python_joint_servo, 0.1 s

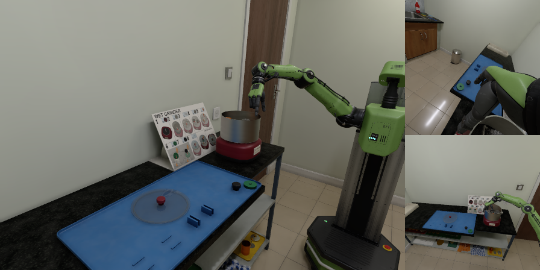R joints -33 140 46 71 142, 576 -451 297, -4 21 -98, 98 18 0, 71, tips 15 -12 123, 15 104 124, 6 43 74, -10 40 66. Torso joints 517. Base. Camera 1632 114 569, -71 -63 -33, -67 74 3
arm.servo_j([-0.582, 2.452, 0.796, 1.232, 2.485])
arm.gripper.move(0.071)
arm.move_thumb(0.015, -0.012, 0.123)
arm.move_index(0.015, 0.104, 0.124)
arm.move_middle(0.006, 0.043, 0.074)
arm.move_ring(-0.010, 0.040, 0.066)
torso.move(0.517)
base.move(0.000, 0.000, 0.000)

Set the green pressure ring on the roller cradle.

arm.servo_j([-0.581, 2.455, 0.796, 1.233, 2.486])
arm.move_thumb(0.015, -0.013, 0.123)
arm.move_index(0.015, 0.106, 0.124)
arm.move_middle(0.006, 0.044, 0.075)
base.move(0.013, 0.001, 0.102)
